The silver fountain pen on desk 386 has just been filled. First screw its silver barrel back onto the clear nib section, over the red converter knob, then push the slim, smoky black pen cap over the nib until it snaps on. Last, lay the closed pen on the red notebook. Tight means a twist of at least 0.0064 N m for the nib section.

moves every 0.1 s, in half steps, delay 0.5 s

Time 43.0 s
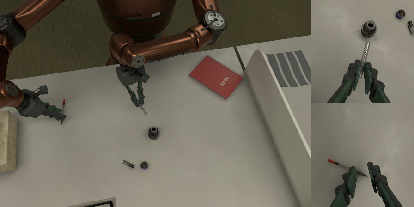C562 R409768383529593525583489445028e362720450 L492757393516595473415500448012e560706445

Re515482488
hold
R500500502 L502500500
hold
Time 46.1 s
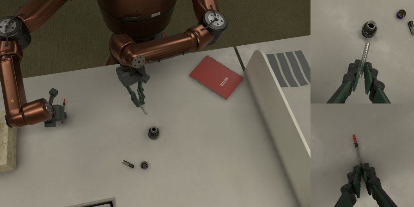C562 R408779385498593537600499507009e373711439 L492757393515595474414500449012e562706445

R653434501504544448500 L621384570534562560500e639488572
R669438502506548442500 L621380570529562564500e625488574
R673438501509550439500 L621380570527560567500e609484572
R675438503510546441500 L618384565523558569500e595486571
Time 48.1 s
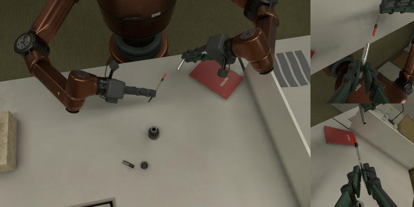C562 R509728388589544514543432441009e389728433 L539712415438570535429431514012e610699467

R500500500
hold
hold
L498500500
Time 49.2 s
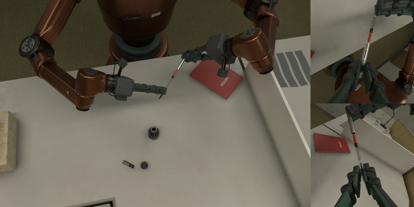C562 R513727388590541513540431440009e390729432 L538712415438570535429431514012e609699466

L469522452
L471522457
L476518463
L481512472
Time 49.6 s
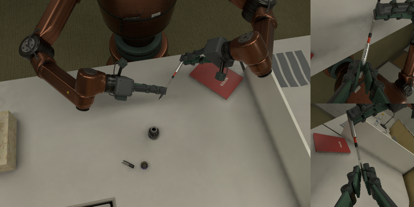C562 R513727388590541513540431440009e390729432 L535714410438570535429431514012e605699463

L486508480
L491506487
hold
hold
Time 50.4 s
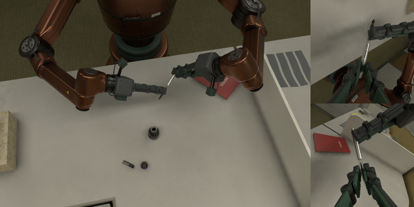C562 R513727388590541513540431440009e390729432 L529718401438570535429431514012e596699457

R502498500507494511500 L495500493493504489500
R502496498512490519500 L492500495486510478500
R502496496519486530500 L492498497479514470500
R504494498524482537500 L490496501476518463500
R506494499525480543500 L490494501472520459500e478426496
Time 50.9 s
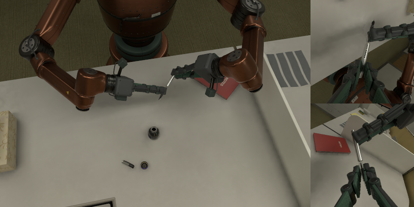C562 R513727388590541513540431440009e390729432 L529719401438571535429431514012e595699456

R506494499527480543500 L492494501473520457500e478420500
R506492499524482541500 L494496501474518461500e482426502
R506494501520486534500 L494496501479516468500
R504494502514490524500
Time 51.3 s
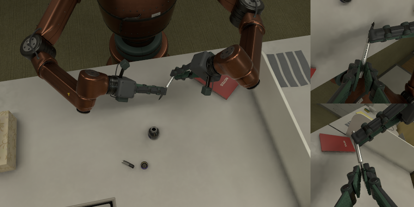C562 R513726387582552524554444437009e396722428 L528718400452582531421444525012e593694455

L498500500491506489500
hold
hold
hold
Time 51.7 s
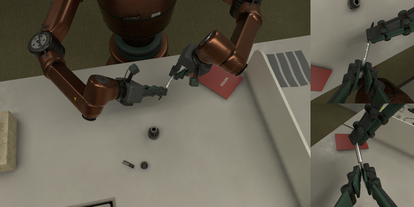C562 R514726386568563538569464437009e410711422 L527718400472593524415465539012e589683455

hold
R502498504500500498497 L500500500500500500515
hold
L500500500
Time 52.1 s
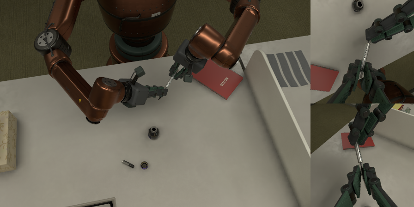C562 R514726386565565540571468437009e415708421 L527718401476595522415469542012e589680455

R500500500500500500500
hold
hold
L500500502498498502500
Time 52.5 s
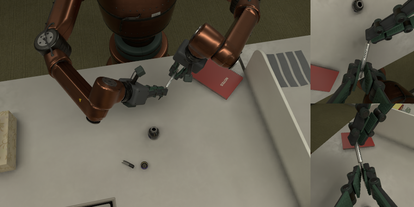C562 R514725386565564540571468437009e414708421 L527718400476595522415469542018e589680455

L500500504489494507500
L501500506474490513500
L505500509453482523500
L509502513434476531500
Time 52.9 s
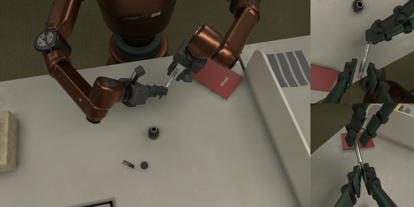C562 R514725386565564540571468437008e415708421 L527718400476595522415469542027e589680455

L508500517419470537500
L508500521411468543500
L506500523409468544500
L504502523409468544500
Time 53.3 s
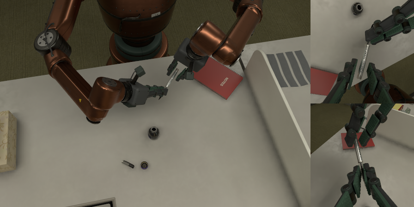C562 R514726386565564540571468437008e415708421 L527718401471595512414469541027e596682459

L504502523415468545500
L500502522423466546500
L498500522452460557500
L494500519484454573500
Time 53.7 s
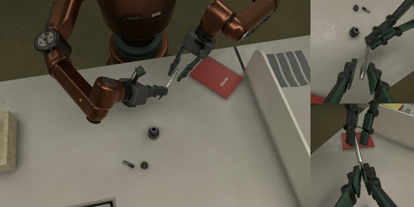C562 R514725386565564540571468437008e415708421 L528719403454580462414469540027e620689479

L495498513522448591500
L497500506549444606500
L500500502566444614500e500562500
L500500500574442619500
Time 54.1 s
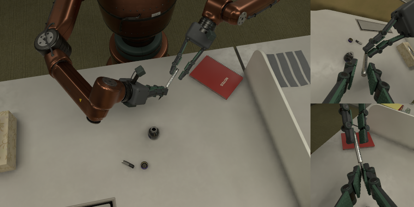C562 R514725386565564540571468437008e415708421 L529720405450551430414465537027e634695500

L500500500577442621500
L498500500579442621500e491568489
L500500500577442621500
L500500500578442619500
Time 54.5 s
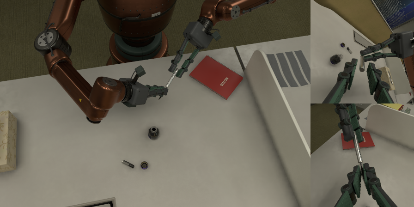C562 R514726386565564540571468437008e415708421 L529720406449537423441420500027e636704504

L500500500567450604500e485564490
L500500500555460584500
L500498500536472556500
L500498502
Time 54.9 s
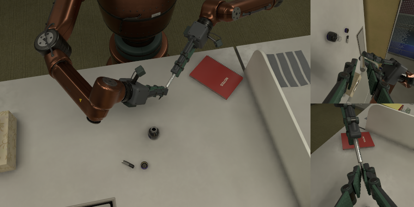C562 R514725386565564540571468437008e415708421 L529720406448538423494409460027e635713502

hold
hold
hold
hold
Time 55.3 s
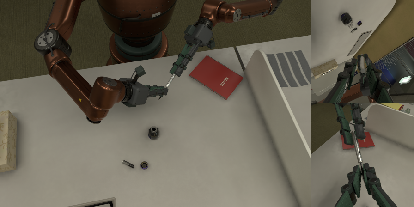C562 R514725386565564540571468437008e415708421 L529720406448538423545435438027e633722501

L500500500500500500483
hold
hold
hold
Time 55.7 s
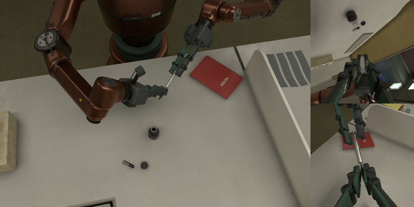C562 R514726386565564540571468437008e415708421 L529720406449538423550440437027e632723501

hold
hold
L500498502498502498500
L500498502481514472500
L500498502459532435500
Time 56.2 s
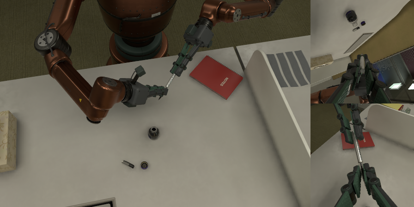C562 R514726386565564540571468437008e415708421 L529720406449538423550441437012e632723501

L500498502436546402500e515434510
L500500502424556383500
L500500502421560377500
L500500502419560374500e511422511
L500498500419560372500
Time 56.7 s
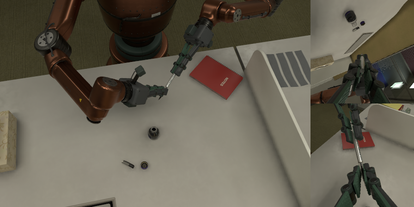C562 R514725386565564541571468437008e415708421 L529720406449538423535427441012e633722501

L500498502417560372500
L500498502419562372500
L502500502419562372500e501432508
L500500502419562372500
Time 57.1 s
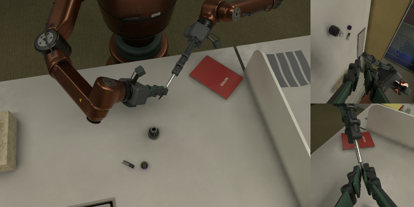C562 R514726386565564541571468437008e415708421 L528720406448537423469408476012e635711503

L500498502417562372500
L500498502417562372500e495440506
L500498502417560372500
L502498502417560372500
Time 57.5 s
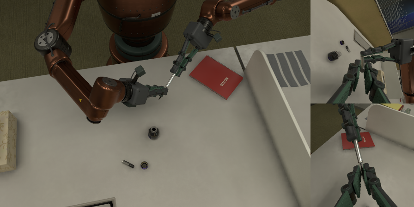C562 R514726386565564541571468437008e415708421 L529720406449538423420447528011e636701504

L500500502417560372500e494442503
L500500500419562372500
L500498500419562372500
L500498502419562372500
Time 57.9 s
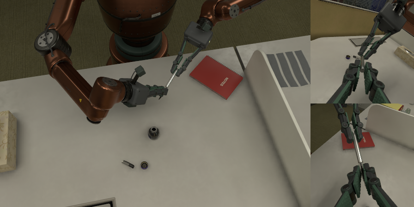C562 R514725386565564541571468437008e415708421 L528720406448537423420512559011e636692505

L502498502417560372500
L502500502417560372500e488450503
L500498502417560372500
L500498502419560372500
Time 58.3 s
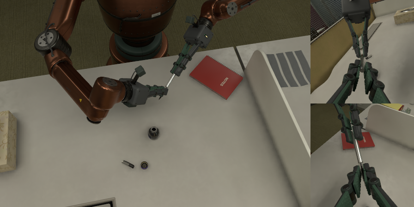C562 R514725386565564541571468437008e415708421 L528720406448537423478581554011e634683505

L500498502419560372500e482440502
L500498502419560372500
L500500502419562372500
L500498502419562372500
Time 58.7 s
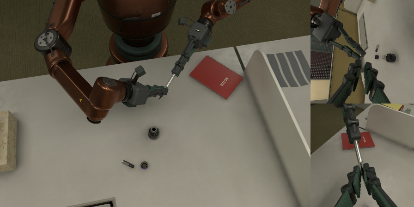C562 R514725386565564541571468437008e415708421 L528720406449537423546588511011e633676505

L500498502419562372500e472434501
L500498502417560372500
L500500502417560372500
L500500502417560372500
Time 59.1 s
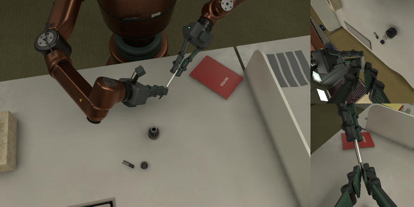C562 R514726386565564541571468437008e415708421 L528720406449537423582546467011e630668505

L502500502419558374500
L502498502438546403500
L500498502461528437500
hold
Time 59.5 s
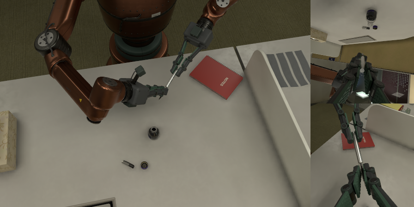C562 R514725387565564541571468437008e415708421 L528720406448537423572471437011e626659505

L500498502493504489500
hold
hold
L500500502524484537509
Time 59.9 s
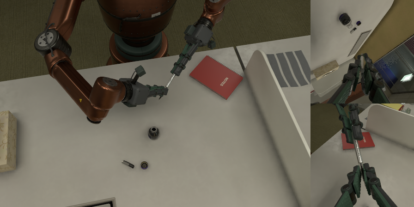C562 R514725387565564541571468437008e415708421 L528720406448537423526421444011e622652505

L500500502546466573500
L502500500569450606500
L502498500578442619500
L502498500581440624500
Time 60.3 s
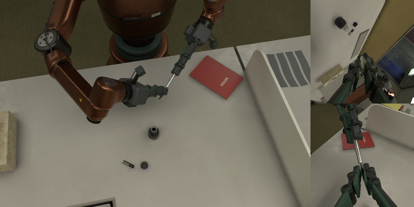C562 R514725387565564541571468437008e415708421 L528720406449537423521418446012e621651505

L500498502581440626500
L500498500581440628500
L502500500581440628500
L502500500581440628500
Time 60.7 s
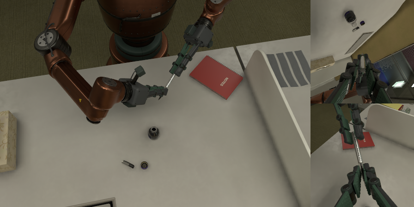C562 R514726386565564540571468437008e415708421 L529720406449538423566460436021e625657505

L500500500581440628500e522556502
L500498502581440628500
L500498500581438628500
L500498500581438626500
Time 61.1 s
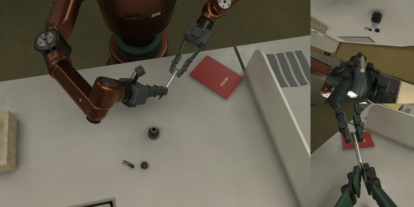C562 R514726386565564540571468437008e415708421 L529720406449538423585535460021e630667505

L500500500581438626500
L500500500581440628500e512550499
L500500502581440628500
L500498502581440628500
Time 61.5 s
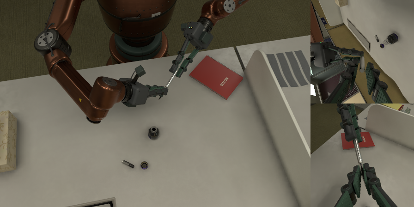C562 R514725386565564540571468437008e415708421 L529720406448538423549587510021e633675506

L500498502581440628500
L500500500581438628500e505554494
L500500500581438628500
L500500500583438628500
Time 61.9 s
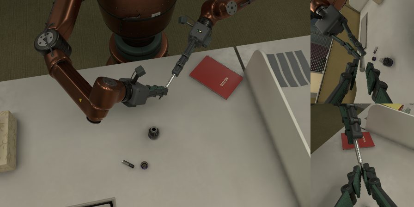C562 R514725386565564540571468437008e415708421 L529720406449538423489586549021e634683505

L498500502583440628500
L500500502583438628500e504560496
L500500502581438628500
L500498500581438628500
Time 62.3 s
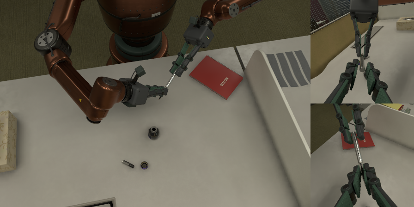C562 R514726386565564540571468437008e415708421 L529720406449538423425524562021e636691505

L500498500581438628500e497566494
L500498500581438628500
L500500500577442621500
L500500500558456591500
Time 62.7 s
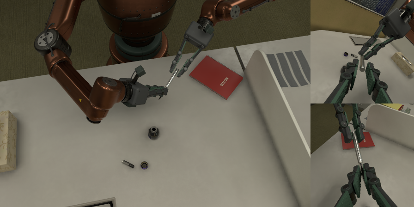C562 R514726386565564540571468437008e415708421 L529720406449538423419450530021e636700504

hold
hold
L500498500505496509500
hold
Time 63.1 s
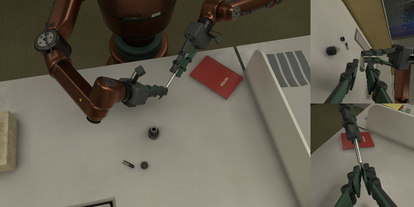C562 R514725386565564540571468437008e415708421 L529720406449538423464409479021e635710503

hold
L500500502500500500489
hold
hold
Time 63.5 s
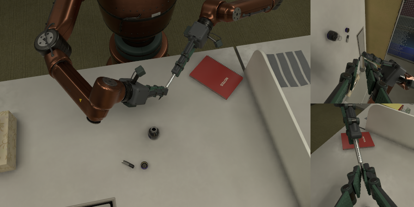C562 R514725386565564540571468437008e415708421 L529720406449537423482407467021e634715502

hold
L500500500497502494500e502488500
L498500500478518463500
L498498500453534429500
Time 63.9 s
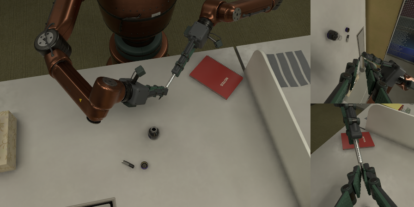C562 R514726386565564540571468437008e415708421 L529720406449537423482407467016e634715502

L500498500435550398500
R500498502 L500498502424556383500e507430509
L500498502419560376500
L500500502417560374500
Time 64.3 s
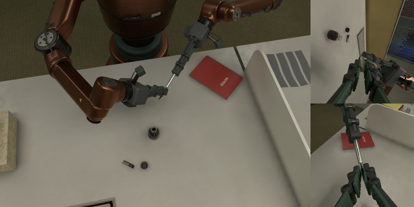C562 R514726386565564540571468437008e415708421 L529720406449538423479407469012e635714502

L500500500417560372500
L500500500417560372500e499436506
L500498500419560372500
L500498502419560372500
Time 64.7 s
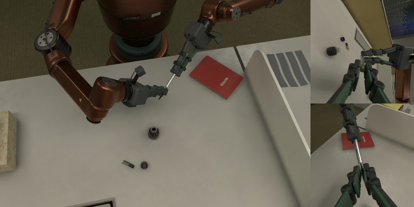C562 R514726386565564540571468437008e415708421 L529720406448538423431429512012e636705503

L500498502419560372500
L500500502419562372500
L500500500417562372500e492444503
L500498500417562372500
